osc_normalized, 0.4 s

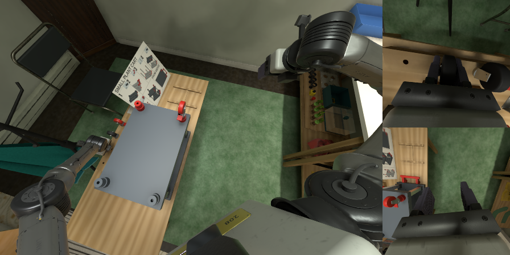R 369 -416 528, 36 -21 -91, -49 -87 0, 58. L 623 354 57, 24 24 -94, 72 -69 0, 28. Base. Head -29 69. Camera 209 -27 872, 32 -17 -93, -48 -88 0

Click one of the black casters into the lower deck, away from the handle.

[0.000, 0.000, 0.000, 0.000, 0.000, 0.000, -0.23, 0.002, 0.002, 0.025, -0.002, -0.004, 0.000, 1.00, 0.000, 0.000, 0.000, 0.000, 0.000]
